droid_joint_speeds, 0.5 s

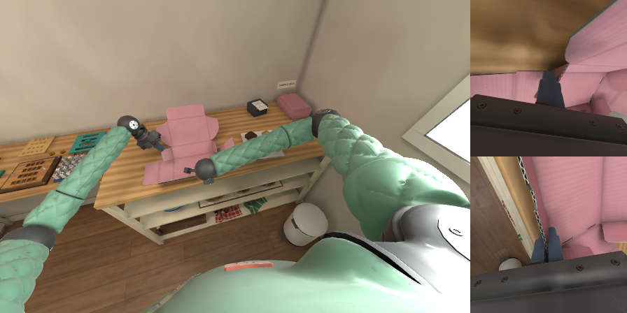R joints 70 31 -104 121 31 -83 11, 622 -3 33, 51 -1 -86, 86 -2 51, 3. L joints 41 37 -42 91 73 -87 34, 819 215 69, 0 -42 -91, -2 -91 42, 0. Torso joints 806. Base. Head -15 49. Camera 138 -17 712, 63 -17 -76, -26 -97 0

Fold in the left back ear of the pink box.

[0.00, 0.00, 0.00, 0.00, 0.00, 0.00, 0.00, 1.00, 0.01, -0.15, -0.07, -0.01, -0.11, 0.03, 0.11, 1.00, 0.000, 0.000, 0.000, 0.000, 0.00, 0.00]
